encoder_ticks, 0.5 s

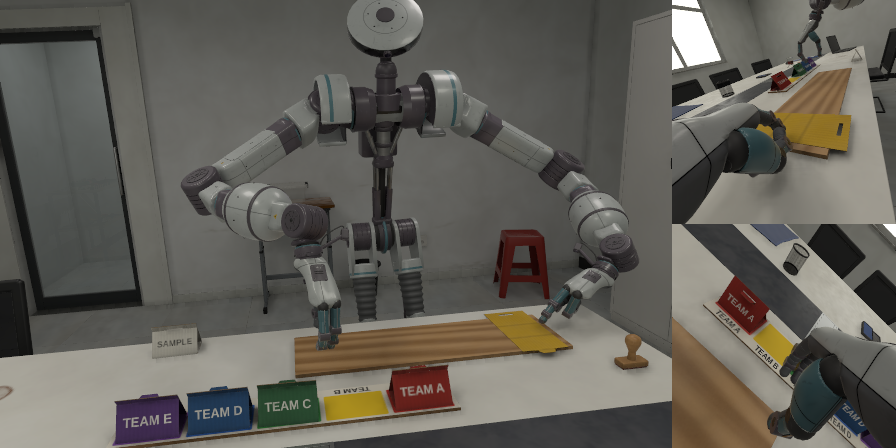R joints 45 58 -52 106 45 -67 35, 617 -329 114, -20 -8 -98, 97 12 -21, 58, tips 21 19 153, 30 97 155, 5 97 155. L joints 25 59 -42 86 121 -49 -66, 520 333 14, -15 -39 -91, -59 77 -24, 0, tips 44 -96 117, 40 -136 149, 7 -50 80. Torso joints 556. Base. Camera 1549 -427 564, -97 15 -21, 16 99 -6
2555,2705,1460,3253,2560,1286,2446,58,21,19,153,30,97,155,5,97,155,2334,2722,1572,3024,3430,1488,1299,0,44,-96,117,40,-136,149,7,-50,80,556,0,0,2048

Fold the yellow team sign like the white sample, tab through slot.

2600,2552,1407,3265,2478,1159,2506,58,21,19,153,30,97,155,5,97,155,2334,2722,1573,3024,3431,1488,1298,0,44,-96,117,40,-136,149,7,-50,80,556,0,0,2048
